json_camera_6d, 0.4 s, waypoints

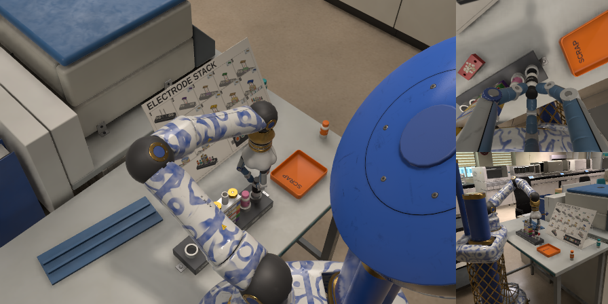R 81 76 1416, 0 64 77, 97 20 -17, 16, tips 0 -17 146, 14 8 146, -14 7 146. Base. Camera 2111, 0 -64 -77
{"arm": {"position": [0.081, 0.076, 1.416], "rotation": [0.261, -0.740, 0.620, 0.965, 0.200, -0.167], "gripper": 0.016, "thumb": [0.000, -0.017, 0.146], "index": [0.014, 0.008, 0.146], "middle": [-0.014, 0.007, 0.146]}, "base": [0.000, 0.000, 0.000]}

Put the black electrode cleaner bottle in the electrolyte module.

{"arm": {"position": [0.079, 0.077, 1.425], "rotation": [0.256, -0.741, 0.621, 0.967, 0.198, -0.162], "gripper": 0.001, "thumb": [0.000, -0.010, 0.143], "index": [0.008, 0.004, 0.143], "middle": [-0.007, 0.003, 0.143]}, "base": [0.000, 0.000, 0.000]}
